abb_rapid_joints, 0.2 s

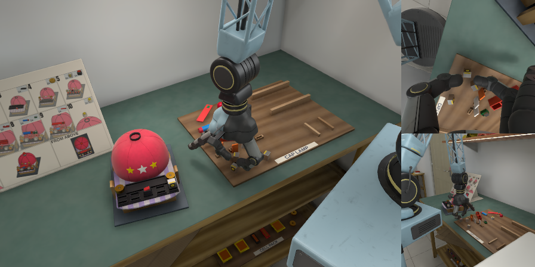R joints -1 29 1 141 -2 10 -1, 461 13 47, 0 0 -100, 100 8 0, 21, tips 0 -23 158, 30 124 157, 0 21 161, -30 124 157. Torso joints 553. Camera 77 481 656, 56 -52 -64, -71 -70 -6
MoveAbsJ [-0.6,28.7,1.2,141.2,-2.2,10.1,-0.6], vmax, fine, tool0;
g_MoveTo 20.6;
Set_thumb [0.0,-22.8,158.2];
Set_index [30.3,124.4,157.3];
Set_middle [0.0,21.2,160.7];
Set_ring [-30.3,124.4,157.0];
Set_torso [552.8];

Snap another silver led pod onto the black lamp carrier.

MoveAbsJ [-0.7,30.6,1.0,141.0,-2.4,8.4,-0.7], vmax, fine, tool0;
Set_thumb [0.0,-23.1,158.3];
Set_index [30.3,123.9,158.0];
Set_middle [0.0,21.3,160.6];
Set_ring [-30.3,124.8,157.6];
